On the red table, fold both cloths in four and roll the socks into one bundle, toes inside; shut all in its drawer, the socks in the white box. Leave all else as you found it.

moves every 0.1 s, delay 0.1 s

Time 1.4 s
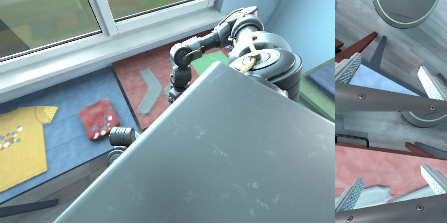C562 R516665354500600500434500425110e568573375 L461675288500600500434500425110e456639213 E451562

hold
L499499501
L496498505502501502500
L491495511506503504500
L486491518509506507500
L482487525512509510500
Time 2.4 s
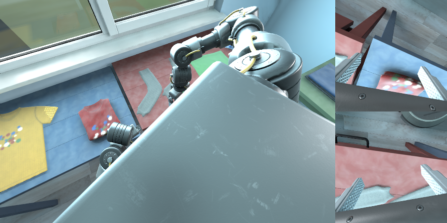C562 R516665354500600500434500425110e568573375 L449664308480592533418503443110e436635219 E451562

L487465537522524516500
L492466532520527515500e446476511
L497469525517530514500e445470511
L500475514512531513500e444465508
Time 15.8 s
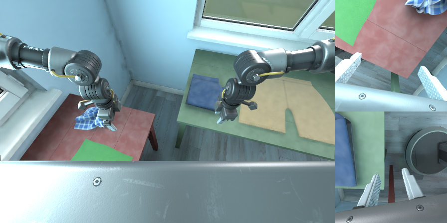C561 R561646323500600500500500400042e617552322 L442646322500600500500500600110e388548322 E500561

B513500499
B507500500
B502500502
B500500509
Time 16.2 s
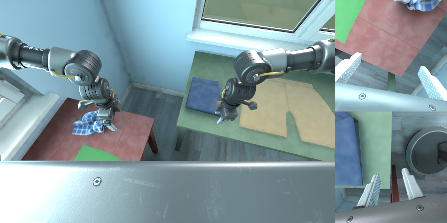C561 R561646323500600500500500400042e616552321 L442646322500600500500500600110e388548321 E500561

B499500518
B500500526
R498500501 B500500534
B500500542
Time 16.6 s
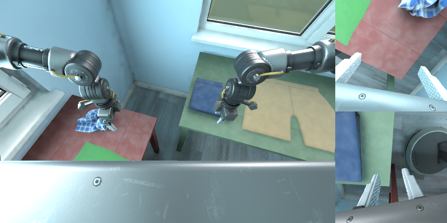C561 R561645323500600500500500400042e615552323 L442645323500600500500500600110e386548320 E500561

L499500499 B500500549
B500500554
B500500561
R499500500 L499500500 B500500566
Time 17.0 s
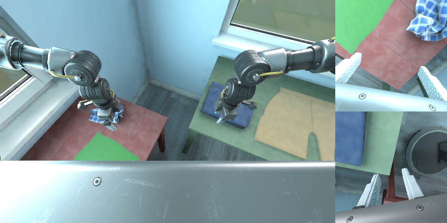C561 R561645323500600500500500400042e614552324 L441645322500600500500500600110e385548318 E500561

L499500500 B500500571
B500500575
B500500579
R499499499 B500500579
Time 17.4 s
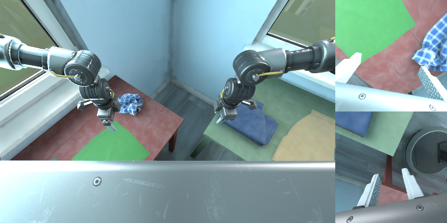C561 R561646323500600500500500400042e613552324 L441646322500600500500500600110e384548317 E500561

B499500582
B499500581
B500500580
B500500579
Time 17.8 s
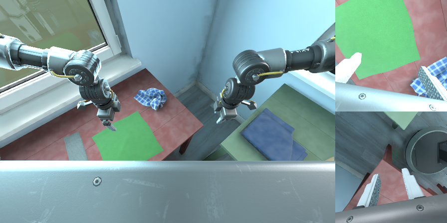C561 R561645323500600500500500400042e613552325 L441646322500600500500500600110e384548317 E500561

L500500500 B500500576
B500500574
B500500570
B500500565
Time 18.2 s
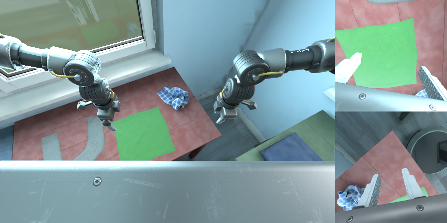C561 R561645323500600500500500400042e613552324 L441646322500600500500500600110e385548318 E500561

B500500559
R501500500 B500500553
B500500545
B500500538
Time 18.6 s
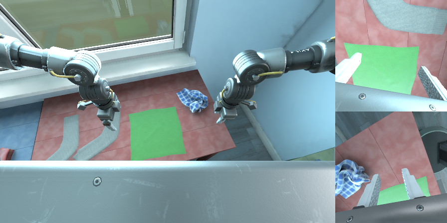C561 R561645323500600500500500400042e615552323 L441646322500600500500500600110e386548319 E500561

R501500499 L501500500 B500500530
B500500522
B500500514
R502500499 L502499501
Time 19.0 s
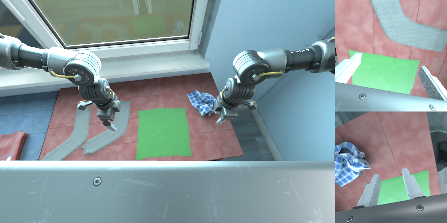C561 R561645323500600500500500400042e616552322 L441646322500600500500500600110e387548321 E500561

hold
R501500500
hold
hold
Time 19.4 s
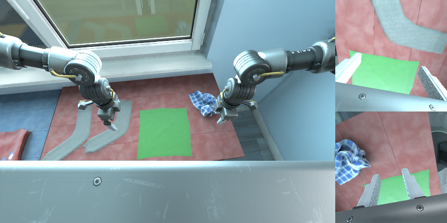C561 R561645323500600500500500400042e616552321 L442645323500600500500500600110e387548321 E500561

hold
R483509516500499500500 L508509514500499500483
R466518532500498500500 L516518528500498500466
R457524541500498500500 L520524535500498500500
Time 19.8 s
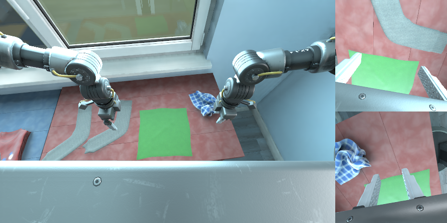C561 R557648328500600500501500400042e609555326 L444648327500600500499500600110e391551324 E500561

R456524542500498500500 L519524536500498500460
R457522540500498500500 L519523534500497500464
R458521538501498500500e449513513 L520521533501497500462
R458522538501498500500e446512510 L520522533501498500500
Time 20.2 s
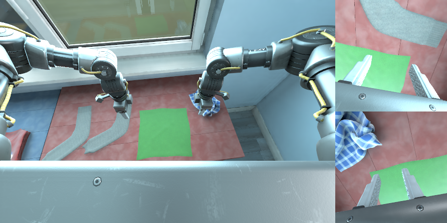C561 R537659346500600499505499400042e589561331 L453659342500600499495501600051e403558328 E500561

R460521537501498500500 L519521532501498500500
R474513525 L511514521
R489505511501499500500 L505505508
hold
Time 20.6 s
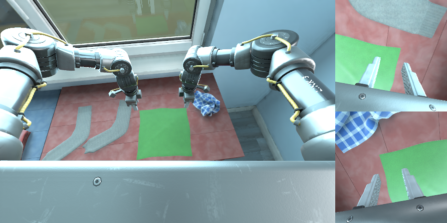C561 R526665355501600499507499400042e573565333 L458665351500600499493501600042e412562329 E500561

L501498498
hold
hold
hold
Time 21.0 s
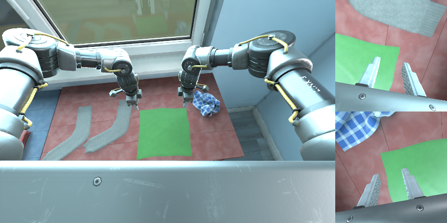C561 R526664356500600500507500400042e573565334 L458664352500600500493500600042e411562331 E500561

R500501501 L499501501
L499500500
R500500500
hold
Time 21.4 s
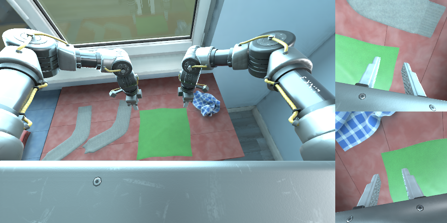C561 R526665356500600500507500400042e573565333 L458665352500600500493500600042e411562330 E500561

hold
hold
R502523502499501500500 L502523502499501500500e512514501
R504545504498502500500 L504545504498501500500e520529499
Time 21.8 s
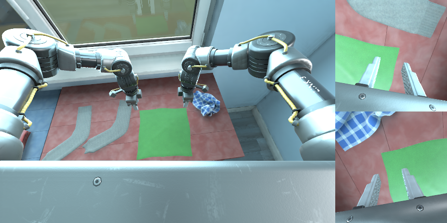C561 R526668357500600500507500400042e572567333 L458668352500600500494500600042e413564330 E500561

R506557505497502500500 L505557506497501500500e527538497
R505555507498502501500 L505555507497502500500
R503543504 L503543504
R501529501500500500500 L501528500
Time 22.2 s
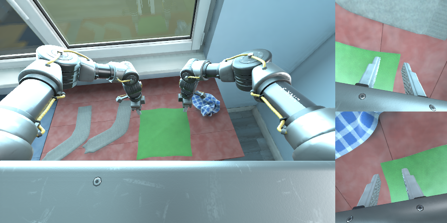C561 R528688358500600496504496400042e564582328 L460688354500600495496505600042e424579328 E500561

R500513499 L500513499
R500506499500500500460 L500506498500500500460
L500506499499500500460
R500506499499500500500 L500506499499500500460
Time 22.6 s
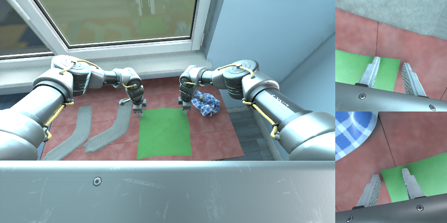C561 R528692360500600497504497400033e562584329 L460692356500600497496503600041e425581329 E500561

L500506498499500500490
L499506500500500500490
L499506502500500500495
hold
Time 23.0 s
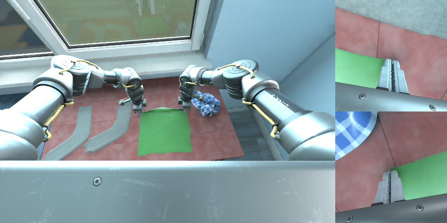C561 R528691360500600496504496400003e562584329 L460691355500600496496504600003e424581329 E500561

hold
hold
hold
R501491497501500500500 L499491498501500500500
R500474495503500500500 L499474496503500500500
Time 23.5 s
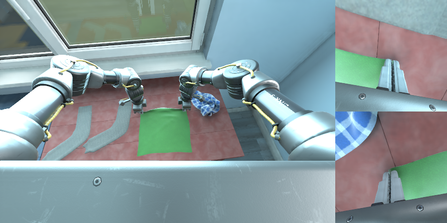C561 R528690359500600497504497400003e564583329 L460690354500600497496503600003e423580328 E500561

R499456497 L498456498
R497447497502501500500e518463511 L497447499502500500500e482461508
R495442499e513459510 L496442503
R495440502 L495441506500501501500
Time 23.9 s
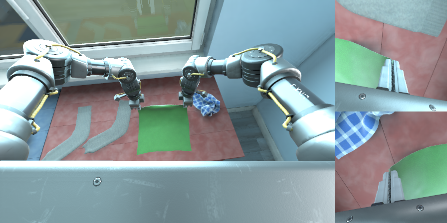C561 R527670358500600501503501400003e573569333 L459670354500600501496499600003e414565331 E500561

R495440505499501500500 L495440508
R495441505e502458506 L495441508499501500500
R495440504e499452505 L495440508499501500500
R494438503500501500500 L495439507
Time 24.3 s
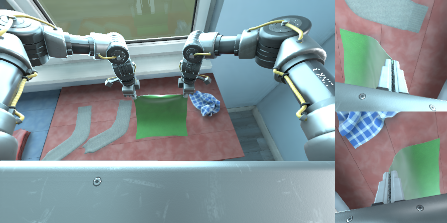C561 R525645359500600501502501400003e575551334 L457645357500600500498500600003e409548330 E500561

R494439502e495445499 L495439507499501500500e496454496
R495439503499501500500e492440496 L496439507e499448494
R495439504e491443493 L496440508500501500500e501451492
R495445503499501500500e494457492 L496445507e502453490
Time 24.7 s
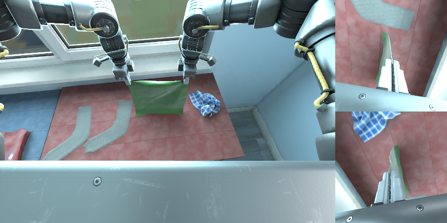C561 R522620361500600500501500400003e573529333 L455620360500600500499500600003e407528328 E500561

R497465502 L497465504e503467492
R499489498 L499489499
R500515486 L500515486
R500531473 L500530473
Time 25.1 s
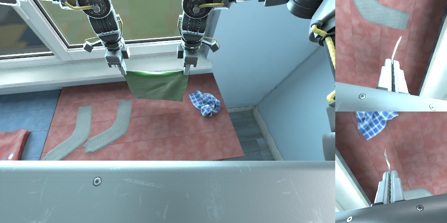C561 R522613359500600500500500400003e573523332 L454613359500600500499500600003e407521326 E500561

R500538464 L500538464
R499537461 L500537461
R500537460 L500538460
R500537462e499523503 L500537461
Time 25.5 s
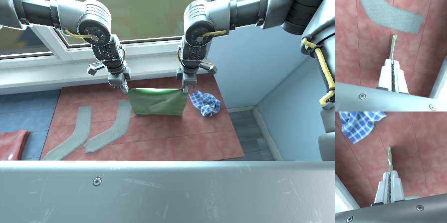C561 R522629344500600500500500400003e576534334 L454629344500600500499500600003e402531327 E500561

R500537462e498523503 L500536461
R500536460e494528502 L499535460
R500532458 L500532459
R500530456 L500531456
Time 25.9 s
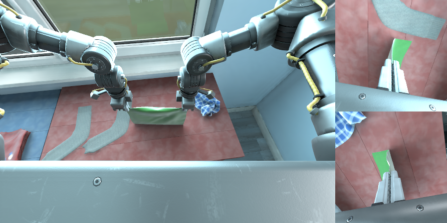C561 R522645324500600500500500400003e575545335 L454645324500600500499500600003e402543328 E500561

R500527454 L500528454
R500526454 L500526454
R500526453 L500525453
R500525453e477528497 L500525453
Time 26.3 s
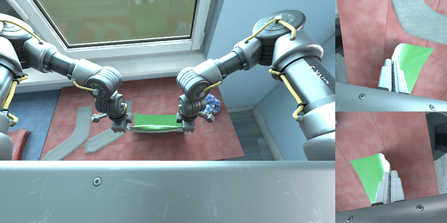C561 R522654308499600500500500400003e569558335 L454654308500600500499500600003e405556329 E500561

R500525452 L500525452
R500523455 L500523455
R500514472 L500514472
R500505490 L500505490
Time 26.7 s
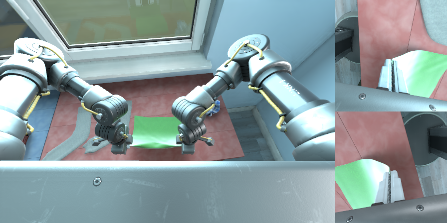C561 R522664291500600500500500400003e559570333 L454664291500600500499500600003e412570329 E500561

hold
hold
hold
hold
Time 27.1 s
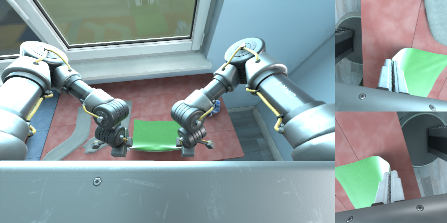C561 R522664291500600500500500400003e559570332 L454664291500600500499500600003e412571328 E500561

R500499499
R501499499 L501499499
R501499499
L501500499
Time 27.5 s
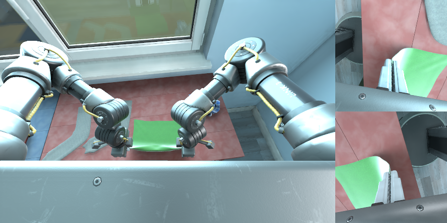C561 R522664291500600500500500400003e559570332 L454664290500600500499500600003e412570329 E500561

hold
hold
hold
R499502518 L499501518500501500500
R498503536 L498503537e478485497
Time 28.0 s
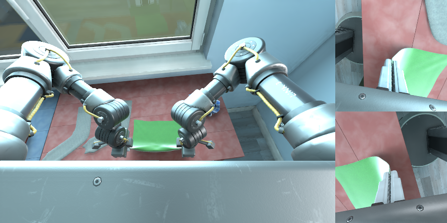C561 R522664291500600500500500400003e561569333 L454664291500600500500500600003e411570329 E500561

R498506545500501500500 L497506546e476485496
R498510543 L498510545e483494495
R499516540 L499515541
R500520537 L499520537
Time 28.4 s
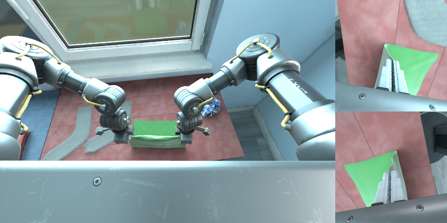C561 R521668310500600499500499400003e569568333 L453668311500600499500501600003e403566326 E500561

R500524534 L500523534
R500525532 L501525533
R501524530e499510497 L501524530
R501522527e495508498 L500523526
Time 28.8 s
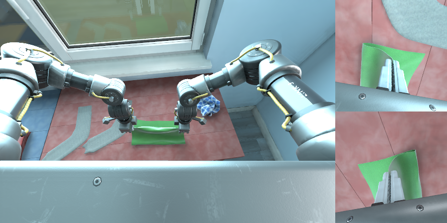C561 R521678324500600499500499400003e570573331 L453678325500600499500501600003e404572326 E500561

R500520523 L500520523
R500519520 L500519520
R500518518 L500517519
R500516517 L500516516
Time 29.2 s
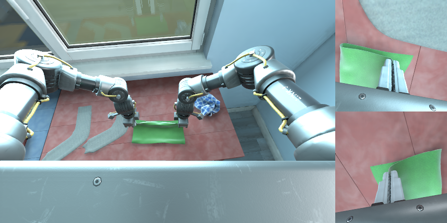C561 R521685332500600500500500400003e568577331 L453685333500600500500500600003e408576326 E500561

R500510510 L501510510e508504501
L500504504
R500500500
hold
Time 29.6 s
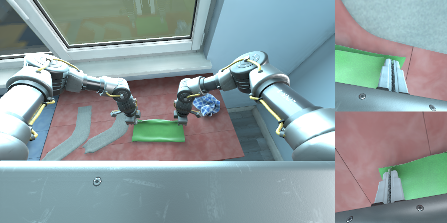C561 R521689336500600500500500400003e567579330 L453689336500600500500500600003e409577326 E500561

hold
hold
R500500500500500500529 L500500500500500500529
hold
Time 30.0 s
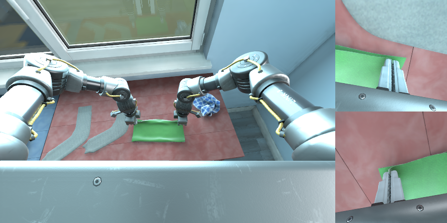C561 R521689336500600500500500400003e567579330 L453689336500600500500500600006e409577326 E500561

hold
hold
hold
hold
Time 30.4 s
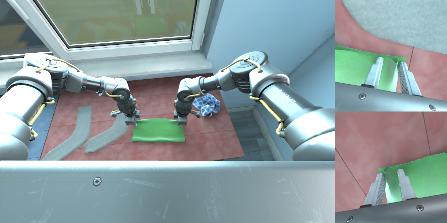C561 R521689336500600500500500400032e567579330 L453689336500600500500500600032e409577326 E500561

R500489500 L501489500
R501470500 L501470500500501500500
R508459498 L509459500500506500500
R519460494e525469507 L523461497500516500500
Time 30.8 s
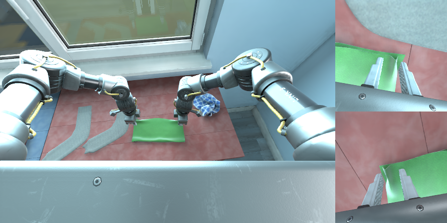C561 R522679336500600500500500400032e571572332 L455679336500600500503500600032e408571327 E500561

R532470490e534474503 L540471496500525501503e534477515
R543479488e542480499 L551480496500533501500e549482515
R548486487e547486494 L557486496499537501500
R548488487e547488491 L558488495499538500500
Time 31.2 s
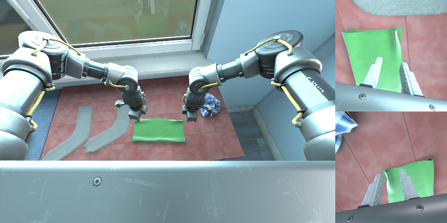C561 R535670332500600500500500400032e587563332 L470670335500600500539500592035e425563333 E500561

R547488486e546486489 L558488494500538500504
R546488485 L556489494500538500500
R546486486 L557488495500538500500
R547487486e549491477 L557488495500538499500e552493494
